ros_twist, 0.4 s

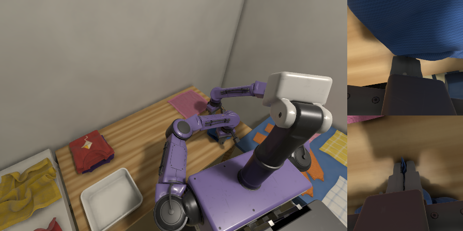R 572 -259 13, 0 0 -100, 25 -97 0, 7. L 371 -210 14, 0 0 -100, -18 -98 0, 3. Base. Camera -46 290 865, 63 -27 -73, -38 -92 1

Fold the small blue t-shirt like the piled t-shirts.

right_twist: {linear: {x: -0.013, y: -0.002, z: 0.094}, angular: {x: 0.00, y: -0.03, z: 0.03}}
right_gripper: {position: 0.005}
left_twist: {linear: {x: 0.001, y: 0.028, z: 0.082}, angular: {x: 0.00, y: -0.04, z: 0.00}}
left_gripper: {position: 0.000}
cmd_vel: {linear: {x: 0.000, y: 0.000}, angular: {z: 0.000}}
